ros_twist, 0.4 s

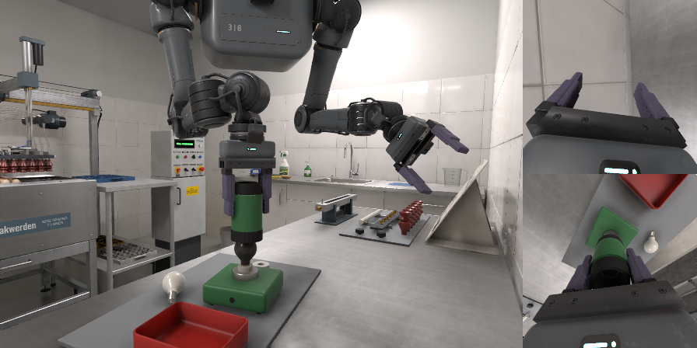R 383 -76 179, 0 0 -100, 19 -98 0, 58. L 415 301 253, 81 11 -58, -54 -26 -80, 94. Base. Camera 957 -158 282, -98 18 -7, 18 98 1

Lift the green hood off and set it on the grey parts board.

right_twist: {linear: {x: -0.086, y: 0.158, z: 0.064}, angular: {x: 0.00, y: 0.01, z: -1.96}}
right_gripper: {position: 0.048}
left_twist: {linear: {x: 0.000, y: 0.000, z: 0.000}, angular: {x: 0.00, y: 0.00, z: 0.00}}
left_gripper: {position: 0.094}
cmd_vel: {linear: {x: 0.000, y: 0.000}, angular: {z: 0.000}}
